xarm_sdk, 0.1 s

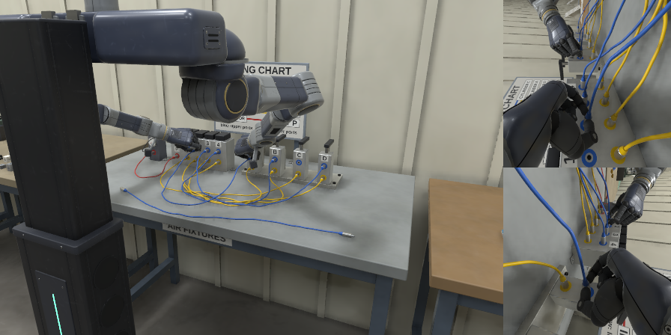R 698 -3 932, 77 3 -64, -4 100 0, 2, tips 18 34 106, 18 58 108, 7 45 63, -10 43 56, -22 41 51. L 697 244 932, 75 -16 -64, 3 98 -21, 2, tips 19 -34 106, 19 -57 108, 6 -45 63, -10 -43 56, -22 -42 51. Base. Camera -538 -563 1366, 86 39 -33, 41 -91 0
right.set_servo_cartesian([698.0, -3.0, 931.6, 179.7, 50.1, -178.2])
right.set_gripper_position(19)
right.move_thumb(18.2, 34.4, 106.3)
right.move_index(18.3, 57.6, 108.0)
right.move_middle(6.6, 45.3, 63.1)
right.move_ring(-9.8, 43.1, 56.3)
right.move_little(-21.7, 41.5, 51.4)
left.set_servo_cartesian([697.3, 243.8, 931.8, -161.9, 47.8, -168.0])
left.set_gripper_position(17)
left.move_thumb(19.1, -34.2, 106.5)
left.move_index(19.1, -57.4, 107.7)
left.move_middle(6.4, -44.8, 63.0)
left.move_ring(-10.1, -42.6, 56.1)
left.move_little(-22.3, -41.8, 51.2)
base.move(0.0, 0.0, 0.0)

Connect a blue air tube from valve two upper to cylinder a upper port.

right.set_servo_cartesian([704.3, -5.8, 930.8, 179.9, 50.1, -178.4])
right.set_gripper_position(0)
right.move_thumb(19.7, 47.3, 99.8)
right.move_index(21.3, 46.1, 101.4)
right.move_middle(6.6, 45.4, 63.0)
right.move_ring(-9.9, 43.2, 56.0)
right.move_little(-21.0, 40.6, 52.0)
left.set_servo_cartesian([703.5, 245.4, 931.4, -162.0, 47.8, -167.7])
left.set_gripper_position(0)
left.move_thumb(19.8, -51.0, 96.8)
left.move_index(21.3, -41.9, 98.2)
left.move_middle(6.4, -44.8, 63.6)
left.move_ring(-10.7, -42.4, 56.2)
left.move_little(-21.9, -41.6, 51.6)
base.move(0.1, 0.0, 0.0)
